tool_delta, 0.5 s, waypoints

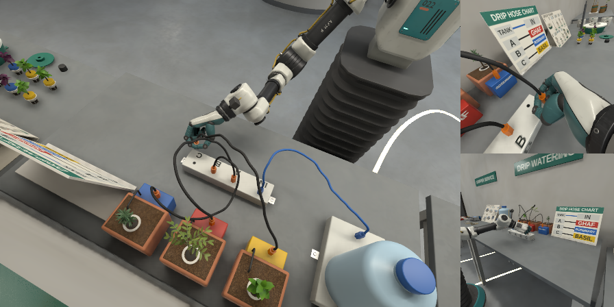R -57 605 406, -18 69 -70, -98 -7 19, 0, tips 17 42 107, 19 50 109, 6 46 62, -10 43 57, -22 41 51. Base. Camera 681, 7 83 55, 100 -9 0

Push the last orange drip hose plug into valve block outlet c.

R500500497t504520486i505481483m500499502r500500501l500500501 B500500500
